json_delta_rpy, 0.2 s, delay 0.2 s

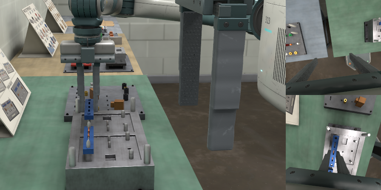R 579 -66 98, 0 0 -100, -100 1 0, 21. L 446 504 278, 0 0 -100, 0 -100 0, 128. Base. Camera 570 937 435, -12 -95 -29, -99 12 1

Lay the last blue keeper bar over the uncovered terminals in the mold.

{"right": {"position": {"x": 0.0, "y": -0.5, "z": -8.9}, "grip": 0.00}}
